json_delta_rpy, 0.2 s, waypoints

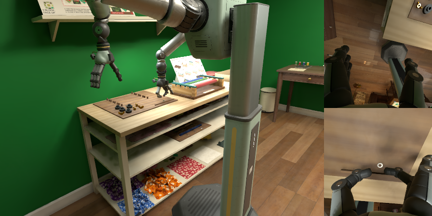R 561 -204 40, 0 2 -100, 3 -100 -2, 26, tips 0 -23 129, 23 101 131, 0 21 131, -23 102 129. L 427 369 293, 0 0 -100, 0 -100 0, 126, tips 0 76 145, 23 -74 147, 0 -74 147, -23 -74 147. Base. Camera -413 975 503, 60 -72 -34, -78 -63 -5

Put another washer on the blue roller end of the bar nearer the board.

{"right": {"position": {"x": -5.6, "y": -2.8, "z": -3.8}, "grip": 0.21, "thumb": {"thumb_x": 0.0, "thumb_y": 0.1, "thumb_z": 0.0}, "index": {"index_x": 0.0, "index_y": 2.5, "index_z": -2.4}, "middle": {"middle_x": 0.0, "middle_y": 0.1, "middle_z": -0.1}, "ring": {"ring_x": 0.0, "ring_y": -0.1, "ring_z": 0.0}}, "base": {"forward": 0.0, "left": 0.1, "turn_left": 0.0}}
